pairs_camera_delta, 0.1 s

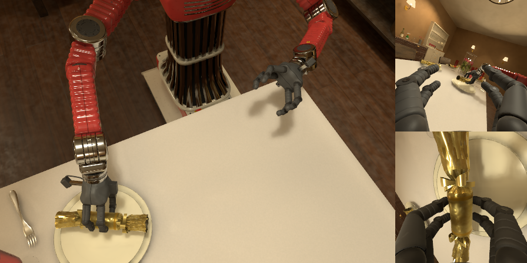R -261 240 891, -4 85 52, 7 -52 85, 39, tips 18 -29 146, 18 26 146, -18 27 146, -18 -28 146. L 210 -99 913, -57 58 -58, -67 -74 -8, 85, tips 18 51 146, 18 -50 146, -18 -50 146, -18 50 147. Camera 1748, 2 -47 -88

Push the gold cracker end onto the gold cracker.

R: position x=-15 y=+16 z=+14 rotation rx=-0.9 ry=-0.3 rz=+1.6 grip=-15 thumb thumb_x=+0 thumb_y=+11 thumb_z=-2 index index_x=+0 index_y=-16 index_z=-4 middle middle_x=+0 middle_y=-16 middle_z=-4 ring ring_x=+0 ring_y=+17 ring_z=-5 | L: position x=+0 y=+0 z=+0 grip=+1 thumb thumb_x=+0 thumb_y=+0 thumb_z=+0 index index_x=+0 index_y=+1 index_z=+0 middle middle_x=+0 middle_y=+0 middle_z=+0 ring ring_x=+0 ring_y=+1 ring_z=+0
